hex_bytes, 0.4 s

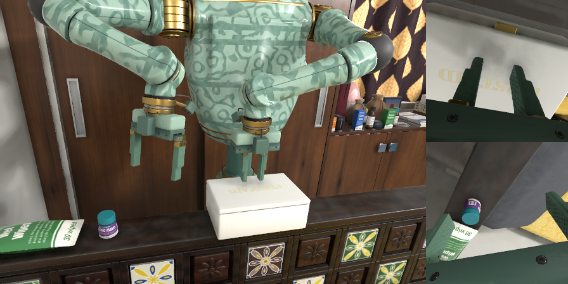R -121 269 546, -9 98 -15, 84 0 -54, 110. L 107 325 622, 0 100 -1, 97 0 23, 34. Camera 427, 1 36 93, 100 -2 0

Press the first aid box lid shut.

8008008008008008000008D47F94C4800800800000
